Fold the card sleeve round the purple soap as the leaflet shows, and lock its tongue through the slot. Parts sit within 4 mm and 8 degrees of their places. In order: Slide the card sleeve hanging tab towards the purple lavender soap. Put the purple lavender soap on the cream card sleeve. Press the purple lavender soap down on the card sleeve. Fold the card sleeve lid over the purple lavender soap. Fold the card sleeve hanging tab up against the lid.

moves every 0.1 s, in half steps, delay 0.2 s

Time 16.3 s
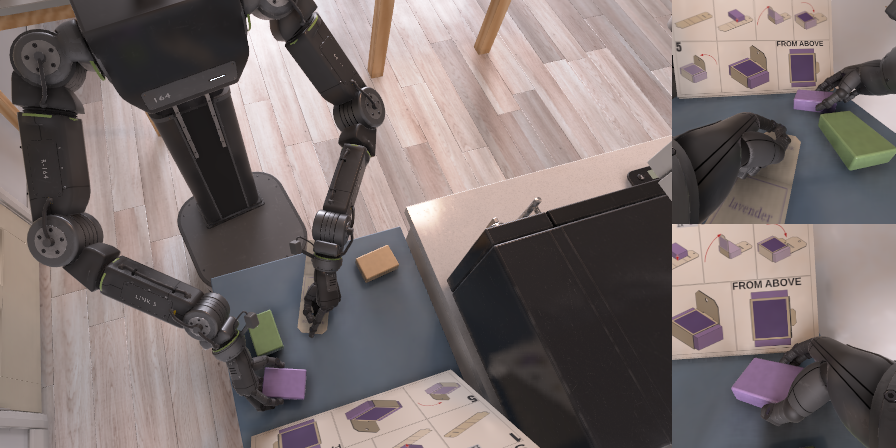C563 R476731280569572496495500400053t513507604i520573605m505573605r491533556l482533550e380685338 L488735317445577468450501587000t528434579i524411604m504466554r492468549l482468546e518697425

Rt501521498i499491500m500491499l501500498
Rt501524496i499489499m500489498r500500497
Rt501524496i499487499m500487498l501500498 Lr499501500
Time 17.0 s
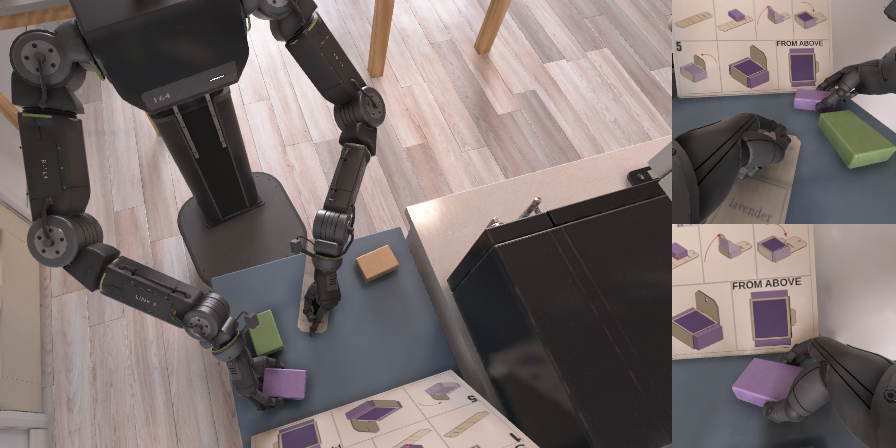C563 R476731280569572496495500400049t513510604i520571605m505571605r492533551l482533546e380685338 L488735317445577468451501587000t528434579i524411604m504466554r491469550l482468546e518697425

Rt502523496r500500498l500501498
hold
R501498502 Lr500499500l499500500
Rr500501499l500501499
hold
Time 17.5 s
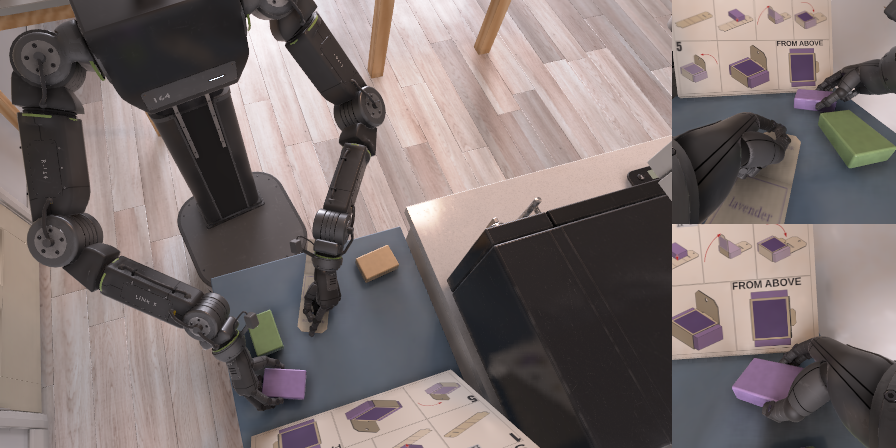C563 R476731280569572496495500400049t513510605i520571605m505571605r492534549l482534543e380685338 L488735317445577468450501587000t528434579i524411604m504466554r491468550l481468546e518697425

R501498502 Ll499501501
R501498502
Rr500501499
Ll499500500
R500496503
R503480513 L500492503r500500499l499499500
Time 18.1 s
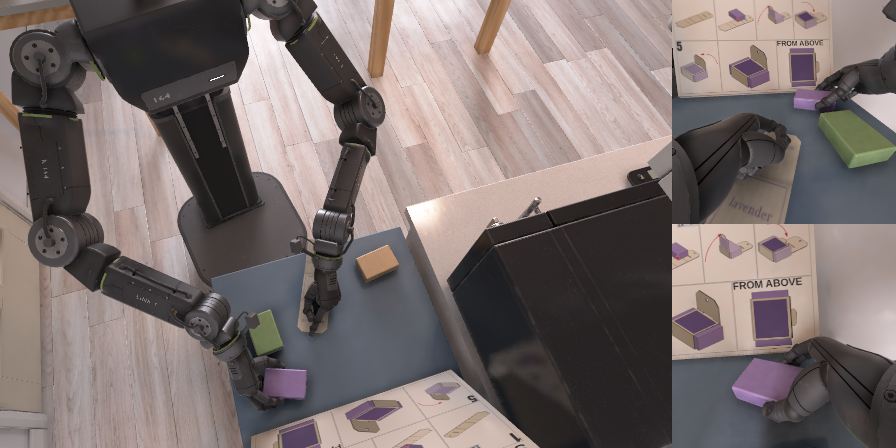C563 R476731280569572496495500400049t513510605i520571605m505571605r492535548l482535543e381685338 L488736317445577468450501587000t528434579i524411604m504466554r491468550l481469546e518697425

R507460528 L499476506
R517448558500502500500 L501458523498496504500e518492519
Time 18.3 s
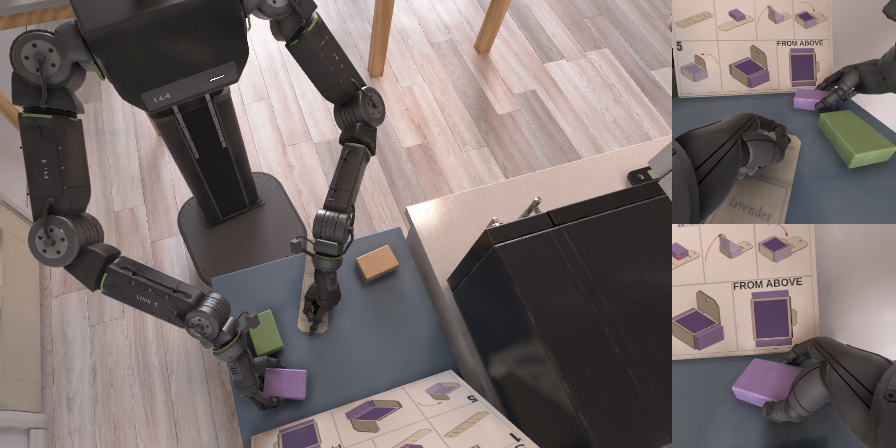C563 R476730280569572496495500400049t513510605i520571605m505571605r492535548l482535543e381684338 L488735317445577468450500587000t528434579i524411604m504466554r491468549l481469546e518697425

R524446589 L500448547497492505500e524496545
R529458614 L499452584494488508500l501500500
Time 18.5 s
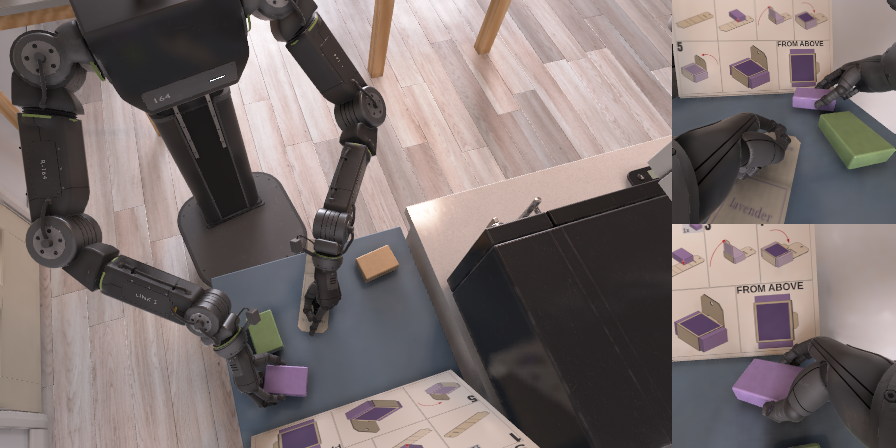C563 R477727283569572496494500400049t513509605i520571605m505571605r492535548l482535543e379684337 L488733318444577468450500587000t528434579i524411604m504466554r491468549l480468546e519697426

R534468625499502498500e507522515 L499464612492486509500
R535482630e519528520 L499478631490484510500
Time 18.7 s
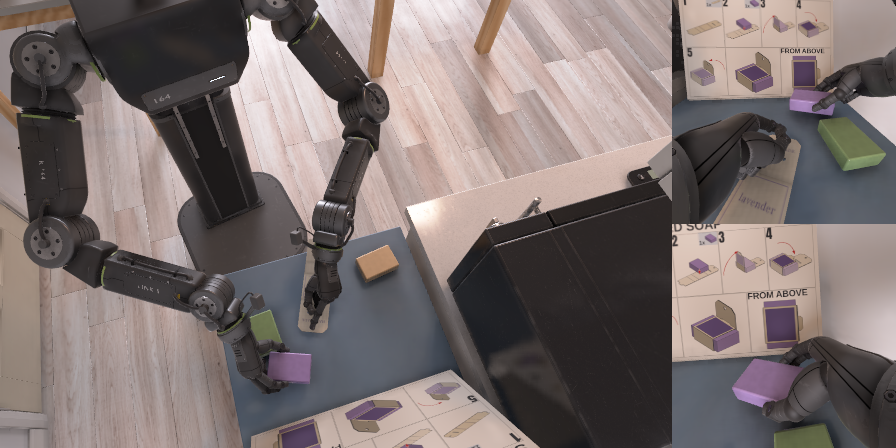C563 R480723291569572496494500400049t513509605i520571605m505571605r492535548l482535543e378685338 L489729323444575465447500585000t528434579i524411604m504466554r491468549l480468546e521697431

R537492630500504500500e528532524 L500488638492482512500
R536502628e535536530 L500498638492482512500
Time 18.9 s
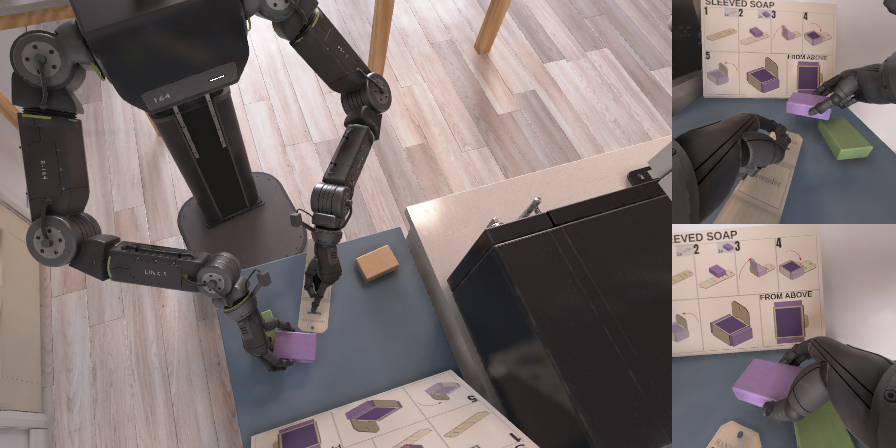C563 R482721301569572495493500400049t513509605i520571605m505571605r492535548l482535543e379687340 L489726333444573461443501582000t528434579i524411604m504466554r491468549l481468546e523699442

R535510627e541538534 L499502641492484512500
R532518614502502499500e538536536 L499508641490484510500
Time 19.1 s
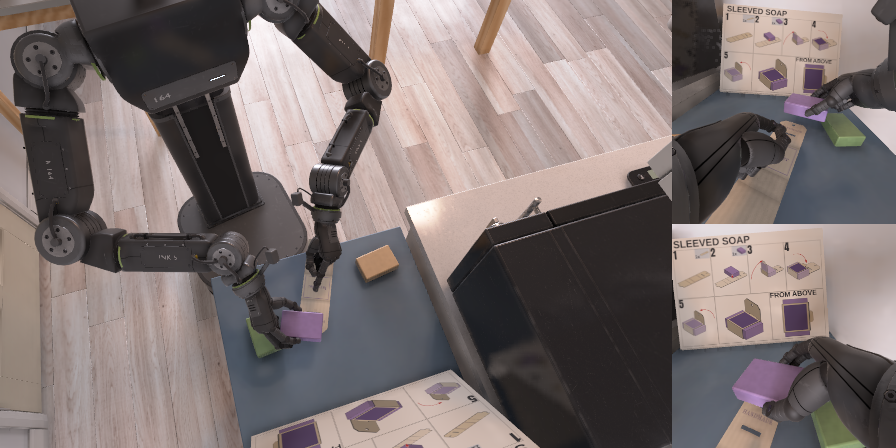C563 R486721311569572494492500400049t513509605i520571605m505571605r492535548l482535543e382690342 L489726343444570456439501579000t528434579i524411604m504466554r491468549l481468546e523699453

R528526599e535534536 L499512641490484510500
R519530573e527528530 L498522636490482510500
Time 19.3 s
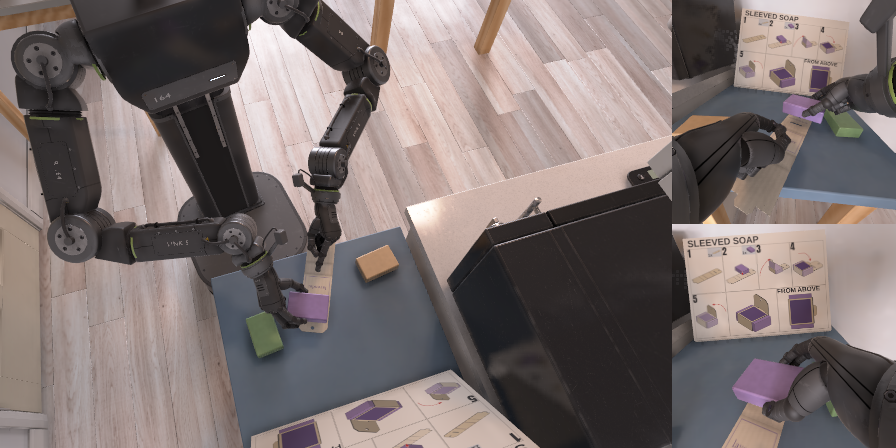C563 R488722321569572494491500400049t513509605i520571605m505571605r492535548l482535543e385693345 L489726354444567452435501576000t528434579i524411604m504466554r491468549l481468546e522698465

R511530548 L499534631490484510500
R505524525 L498554608492484509500
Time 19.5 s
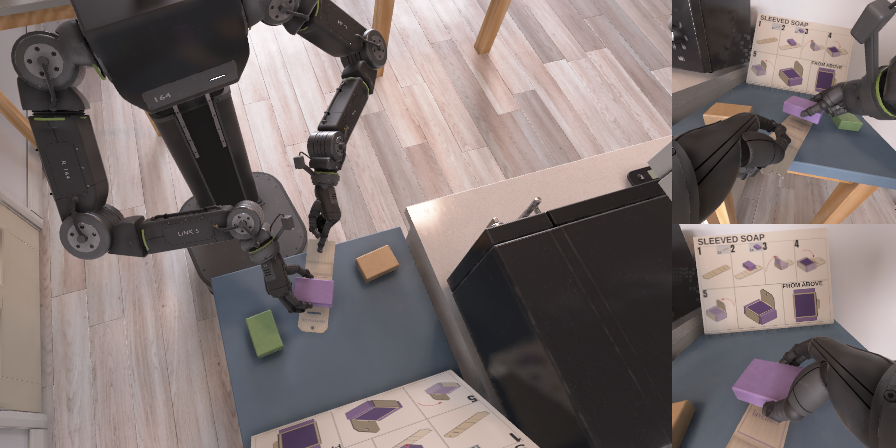C563 R491725328569572494491500400049t513509605i520571605m505571605r492535548l482535543e387696348 L490727365445564447432501573000t528434579i524411604m504466554r491468549l481468546e520696478

L498570577494486508500
R498506504 L498576541495488507500
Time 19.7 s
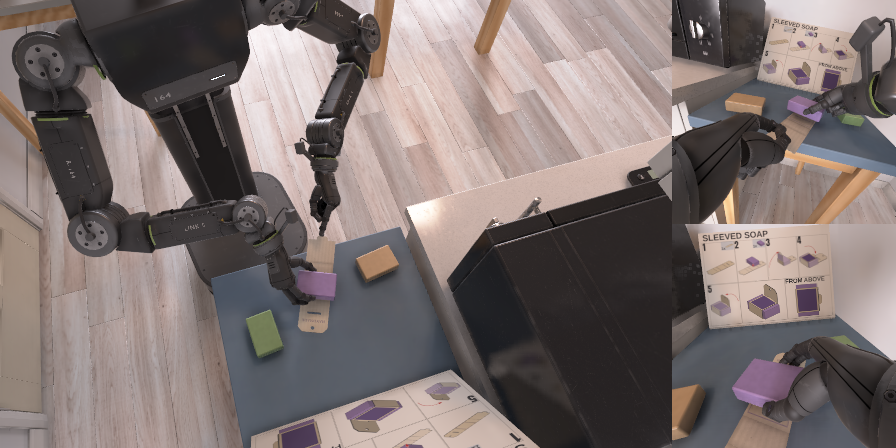C563 R491727331569572494491500400049t513509605i520571605m505571605r492535548l482535543e388697349 L490731375445561443428501570000t528434579i524411604m504466554r491468549l481468546e515694488

L496568514497490505500
L494546499498492504500
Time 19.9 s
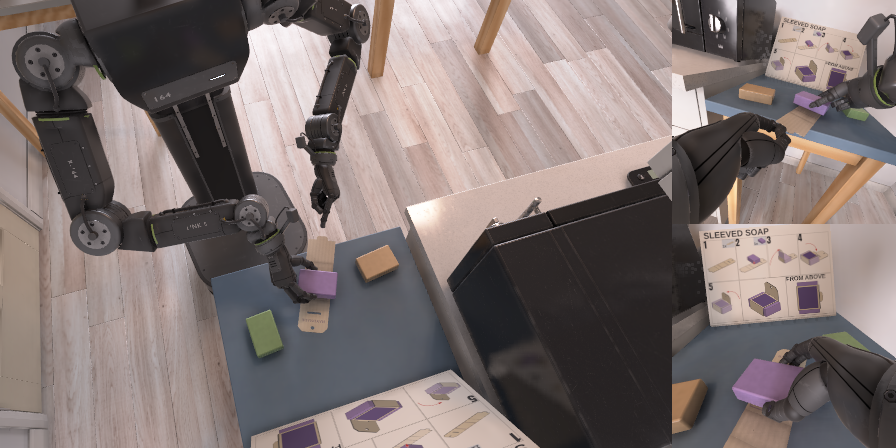C563 R492728331569572494491500400049t513509605i520571605m505571605r492535548l482535543e388698349 L490737379446559440426500567000t528434579i524411604m504466554r491468549l481468546e509696493

L496524498
hold
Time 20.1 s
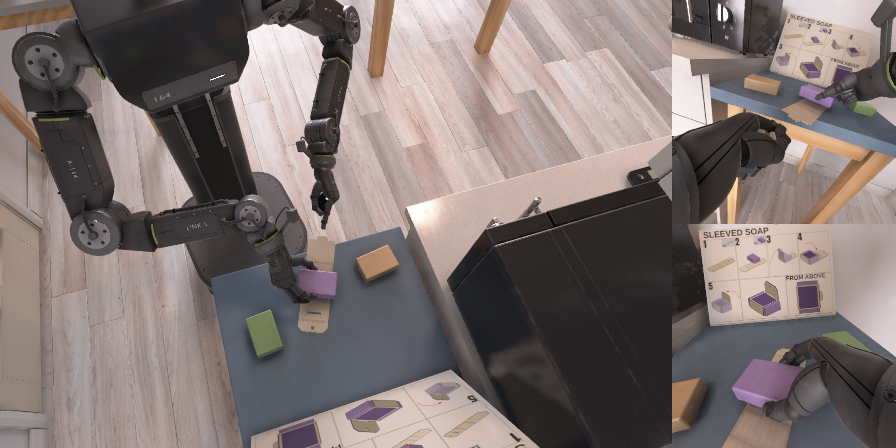C563 R492728331569572494491500400049t513509605i520571605m505571605r492535548l482535543e388698349 L490741379446558438424500565000t528434579i524411604m504466554r491468549l481468546e504698494

L498502501
hold
